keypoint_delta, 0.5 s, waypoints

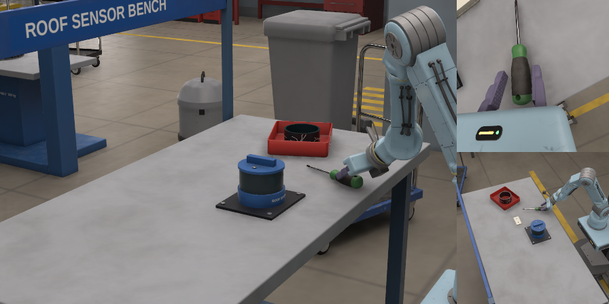R 310 648 1799, -46 62 64, 81 -1 59, 44. Camera 681, 0 31 95, 100 1 0

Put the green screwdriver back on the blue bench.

R514399480500502499500501499
